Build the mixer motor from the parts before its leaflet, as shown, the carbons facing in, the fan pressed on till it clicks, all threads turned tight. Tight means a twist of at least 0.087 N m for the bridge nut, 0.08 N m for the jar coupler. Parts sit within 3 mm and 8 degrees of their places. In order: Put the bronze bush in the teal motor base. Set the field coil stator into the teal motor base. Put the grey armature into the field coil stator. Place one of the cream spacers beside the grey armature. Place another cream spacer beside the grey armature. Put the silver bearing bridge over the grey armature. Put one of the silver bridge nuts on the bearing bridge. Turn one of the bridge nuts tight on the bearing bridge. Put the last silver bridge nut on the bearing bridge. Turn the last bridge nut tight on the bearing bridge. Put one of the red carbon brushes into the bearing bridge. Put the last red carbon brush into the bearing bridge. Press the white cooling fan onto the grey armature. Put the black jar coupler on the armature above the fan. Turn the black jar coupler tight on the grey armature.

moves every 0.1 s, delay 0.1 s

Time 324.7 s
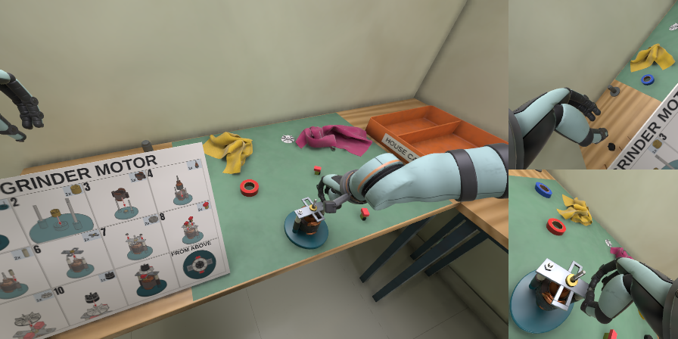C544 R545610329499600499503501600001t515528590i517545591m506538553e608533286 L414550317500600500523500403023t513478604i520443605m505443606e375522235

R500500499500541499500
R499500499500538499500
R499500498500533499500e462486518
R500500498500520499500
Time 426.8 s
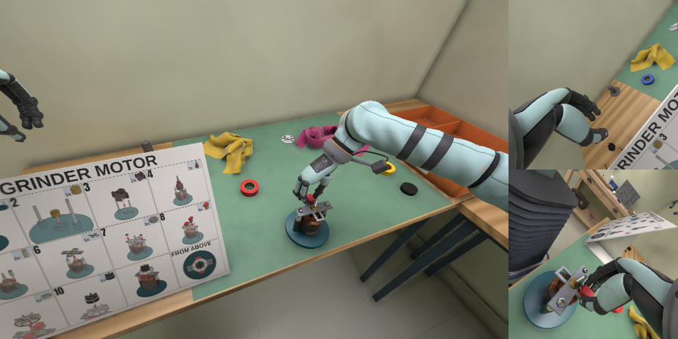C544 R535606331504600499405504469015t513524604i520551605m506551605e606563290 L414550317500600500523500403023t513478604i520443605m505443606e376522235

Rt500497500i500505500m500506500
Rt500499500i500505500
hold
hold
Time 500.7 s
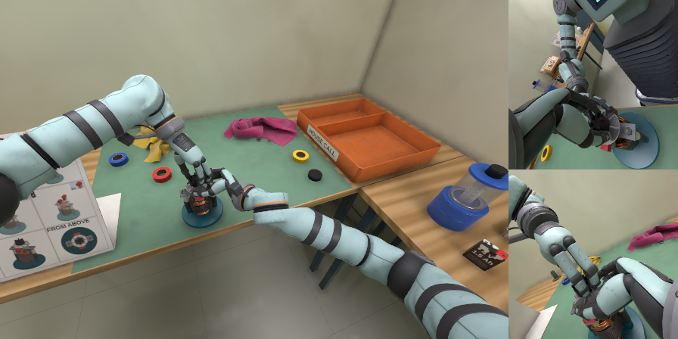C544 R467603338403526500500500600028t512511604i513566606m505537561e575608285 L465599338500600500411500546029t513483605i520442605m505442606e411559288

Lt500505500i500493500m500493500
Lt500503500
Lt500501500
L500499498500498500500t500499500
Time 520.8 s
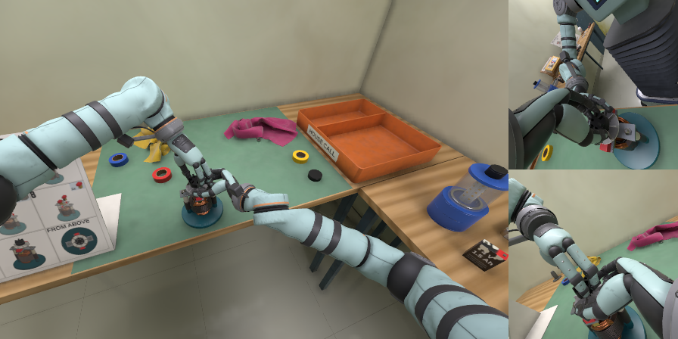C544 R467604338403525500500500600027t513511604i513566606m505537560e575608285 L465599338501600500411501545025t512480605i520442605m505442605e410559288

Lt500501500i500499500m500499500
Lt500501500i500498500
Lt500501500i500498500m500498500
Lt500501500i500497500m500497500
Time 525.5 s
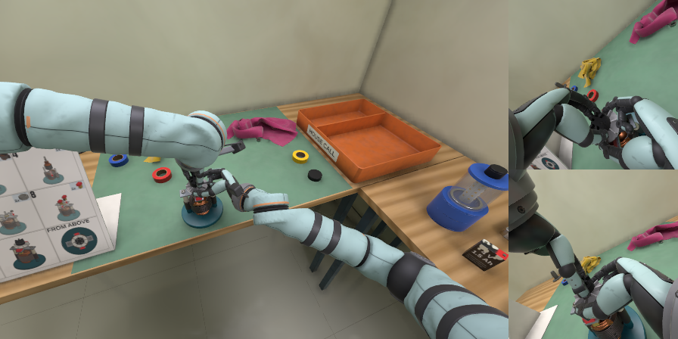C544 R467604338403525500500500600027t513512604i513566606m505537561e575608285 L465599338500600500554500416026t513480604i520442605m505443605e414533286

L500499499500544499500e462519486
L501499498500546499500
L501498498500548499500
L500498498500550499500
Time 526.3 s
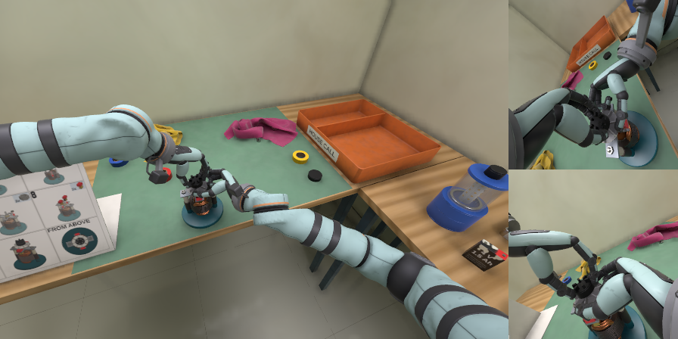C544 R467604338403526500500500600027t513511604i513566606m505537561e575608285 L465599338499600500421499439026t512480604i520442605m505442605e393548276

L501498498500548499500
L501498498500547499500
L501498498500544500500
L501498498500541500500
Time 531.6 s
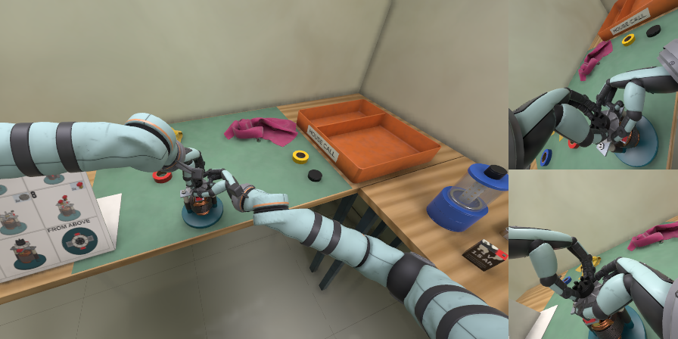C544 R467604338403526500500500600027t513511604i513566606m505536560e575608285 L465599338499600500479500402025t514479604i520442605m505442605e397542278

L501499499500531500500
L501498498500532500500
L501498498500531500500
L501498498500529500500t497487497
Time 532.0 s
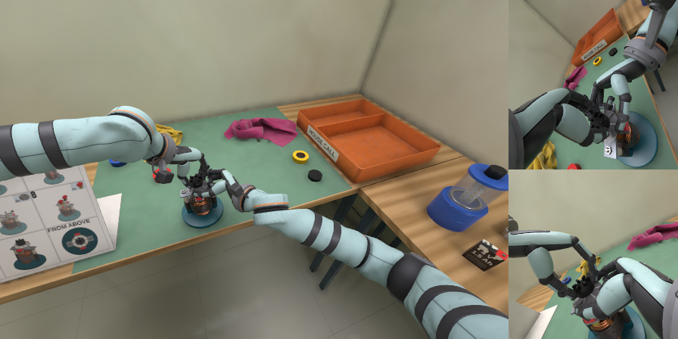C544 R467604338403526501501500600028t513511604i513566606m505536560e575608285 L465599338500600500436500423024t515479604i520442605m505443605e392546276

L501498498500527499500
L501497498500524499500
L501497498500515500500
L501498498t494487497
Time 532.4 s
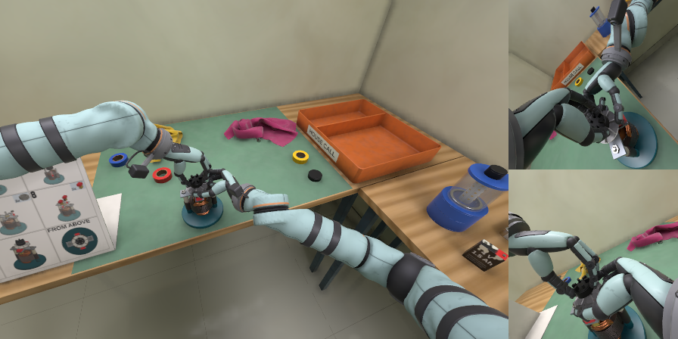C544 R467604338403526501501500600029t513509605i513566606m505537561e575608285 L465599338501600500410500456024t516479604i520443605m505443605e393553277

hold
hold
hold
L500498498501512500500
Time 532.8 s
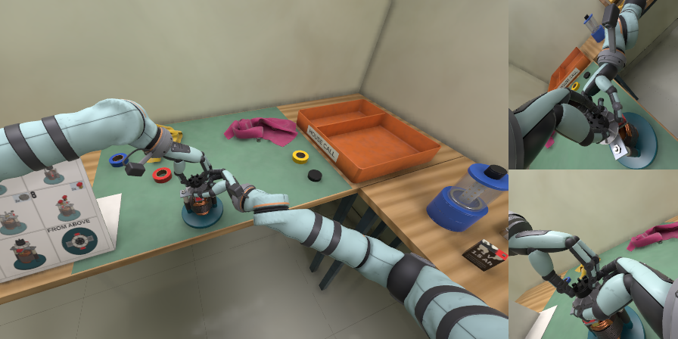C544 R467604338403526501501500600030t513509605i513566606m505537561e575608285 L465599338501600500409500458024t515480605i520444605m505443605e393553277

L500498498501523500500t495486496i500504499
L501498499500526500500
L501498499500525501500
L501498498500516500500
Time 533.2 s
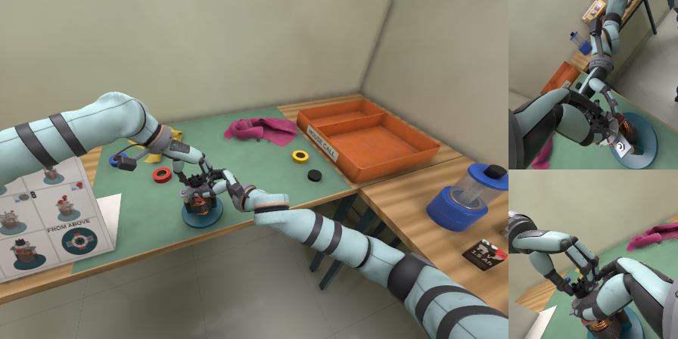C544 R467604338403526501501500600028t513510604i513565605m505537561e575608285 L465599338501600500401501488024t516480605i520444605m505443605e398557281

L500498498t492486496
hold
hold
Rt500502500i500501500 Lt494489497i500502499m500504498
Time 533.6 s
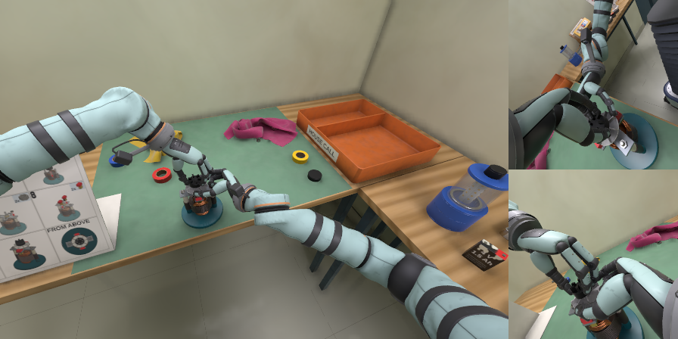C544 R468604338403526501501500600027t513511604i513565605m505537561e575608285 L465599338501600500400501497024t516480605i520444605m505443605e398557281

Rt500499500i500504500m500500501 Lt498496499i500501500m500502499
Rt500493500i500510500 Lt501500500i500499500m500499500
Rt500489500i500513500m500500501 Lt501501500i500498500
Rt500489500i500514500 Lt500502500i500497500m500498500
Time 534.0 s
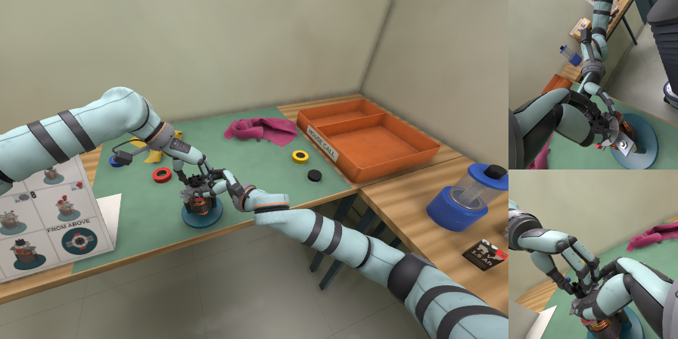C544 R467604338403525501501500600033t512507604i513569605m505537562e575608285 L465599338501600500400501497027t517482605i520444605m505442606e398557282

Ri500508500 Lt499502500i500497500m500498500
Rt500497500i500503500 Lt499506500i500494501m500493500
Rm500500502 Lt498508500i500491501m500490500
Ri500499500 Lt497506500m501492500
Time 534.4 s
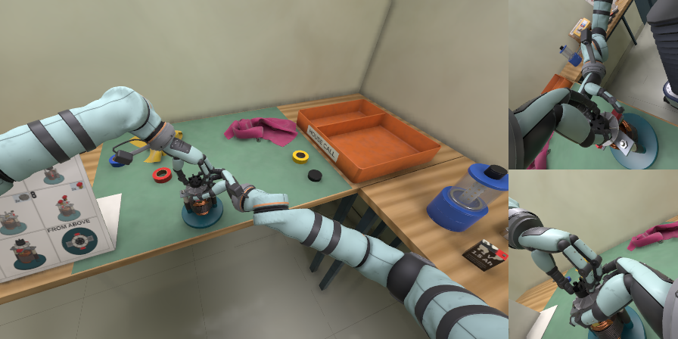C544 R467604338403526500500500600047t512499604i512581605m505536561e575608285 L465599338501600500400501497032t516484605i520440605m505439606e399557281

Li500495500
hold
hold
Rm500501502
Lt499500500
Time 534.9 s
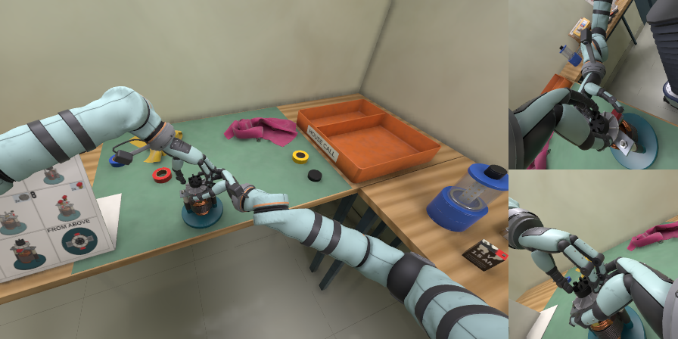C544 R467604338403526500500500600047t512499605i512580605m505536562e575608285 L465599338501600500400501497046t513490605i521432605m506431606e399557281

hold
hold
Rm499500502
R503496499 L500493499
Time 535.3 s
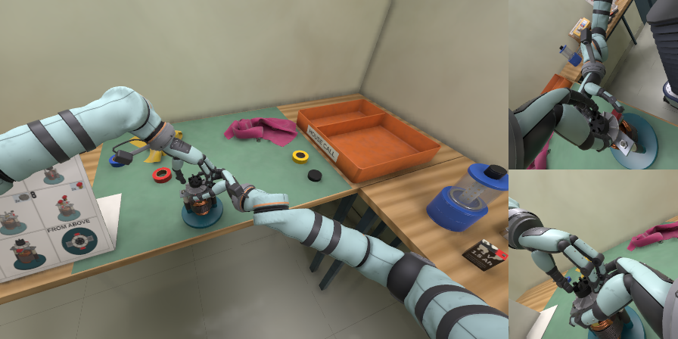C544 R467604338403526500500500600047t512499605i512580605m505537562e575608285 L465599338501600500400501497046t513490605i521432605m506431606e399557281

R512493499 L500483499e502489502
R520490499m501500500 L497475498500498501500
R525489498m501500499 L494470496500494501500
R526487498 L489471494500489500500
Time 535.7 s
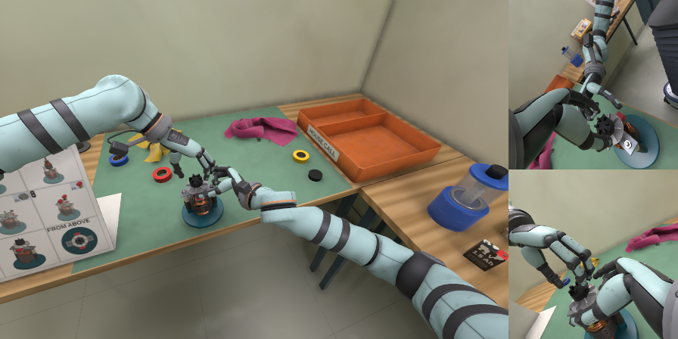C544 R473601338403526500500500600047t512499605i512580605m505537564e583605284 L464591337500600500400500495046t513490605i521432605m506431606e397550280

R526486499m500500499 L483478492500484500500
R527482499e527479502 L480483491500482500500
R528475499 L479486491500482500500
R529468499 L480486491500482500500
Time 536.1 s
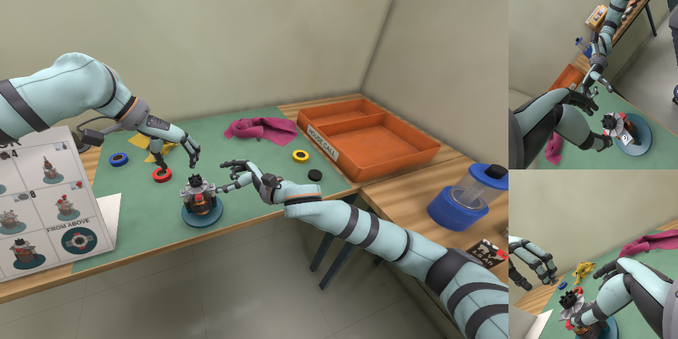C544 R484595338403525500500500600047t512499605i512580605m505537563e592600285 L458583335500600500403500474046t513490605i521432605m506431606e391546274

R529463499 L481486491500482500500
R524467498 L480486491500482500500
R517475499 L480486491500482500500
R509485499 L480487491499483500500
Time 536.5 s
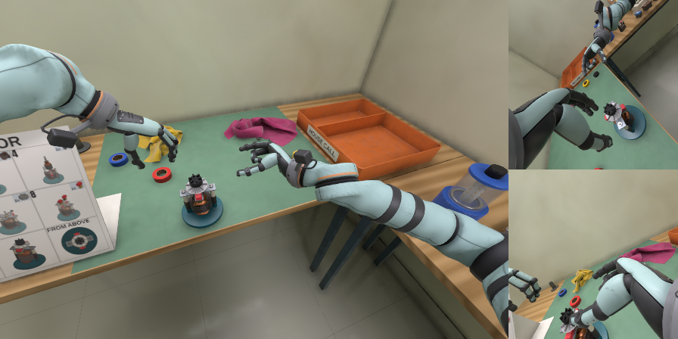C544 R496581338403525500500500600047t512499605i512580605m505537563e603587285 L449578331500600501415500448046t513490605i521432605m506431606e383540264

R503492499 L481487492499484500500
L484489493500486500500
L489492495500490500500
L494494497500494500500
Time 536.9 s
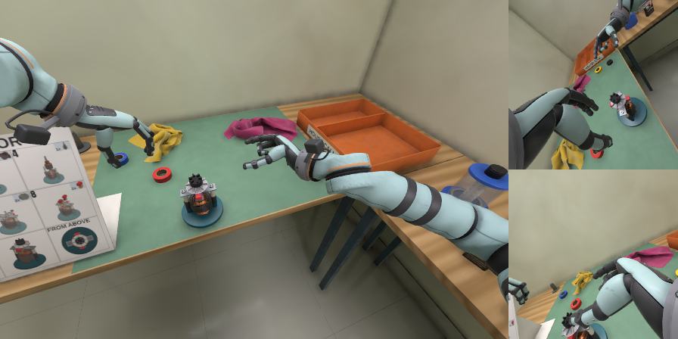C544 R498577338403526500500500600047t512499605i512580605m505537563e606584285 L440572328500600500431500427046t513490605i521432605m506431606e378535254

R501499499 L498497498
hold
hold
hold
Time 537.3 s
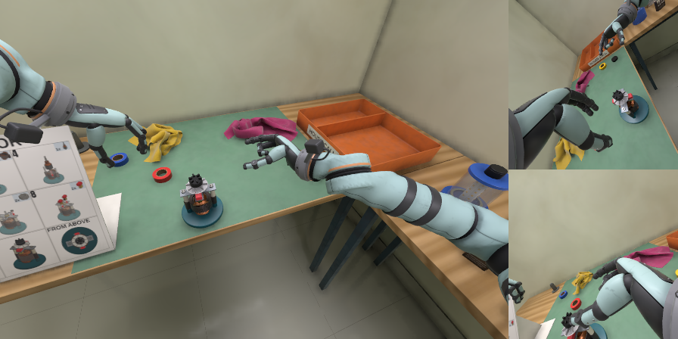C544 R498578338403525500500500600047t512499605i512580605m505537563e606584285 L439572328500600500434500425046t513490605i521432605m506431606e378535253

hold
hold
hold
hold
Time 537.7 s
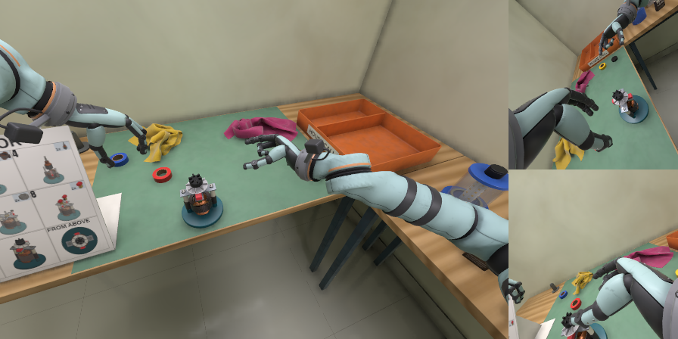C544 R498578338403525500500500600047t512499605i512580605m505537563e606584285 L439572328500600500434500425046t513490605i521432605m506431606e378535253

hold
hold
hold
hold
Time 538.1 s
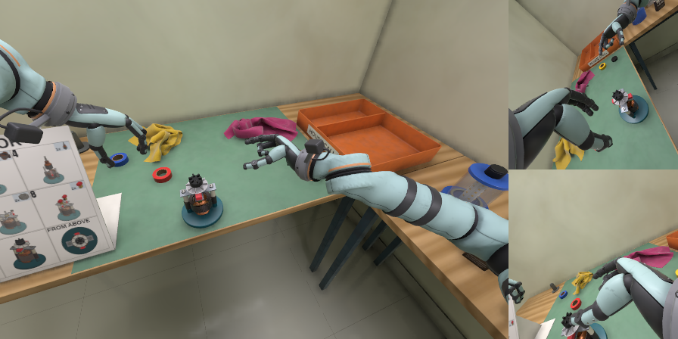C544 R498578338403525500500500600047t512499605i512580605m505537563e606584285 L439572328500600500434500425046t513490605i521432605m506431606e378535253

done
